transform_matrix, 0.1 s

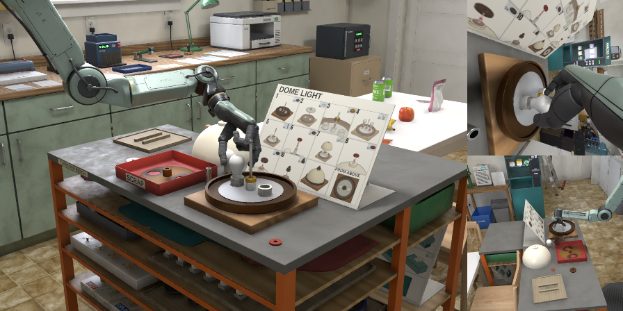R 636 -104 116, -32 -52 -79, 85 -52 -1, 36, tips 19 18 149, 20 93 150, 8 53 87, -13 49 77. Base. Camera 147 -1456 606, 32 90 -31, 94 -33 -1
matrix: 0.408 0.855 -0.321 0.636 0.677 -0.519 -0.522 -0.104 -0.613 -0.005 -0.790 0.116; gripper: 0.036; thumb: 0.019 0.018 0.149; index: 0.020 0.093 0.150; middle: 0.008 0.053 0.087; ring: -0.013 0.049 0.077
base: 0.000 0.000 0.000

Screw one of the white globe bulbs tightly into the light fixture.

matrix: 0.212 0.963 -0.169 0.634 0.761 -0.271 -0.589 -0.105 -0.613 -0.004 -0.790 0.117; gripper: 0.037; thumb: 0.019 0.017 0.149; index: 0.020 0.095 0.150; middle: 0.008 0.052 0.089; ring: -0.013 0.048 0.079
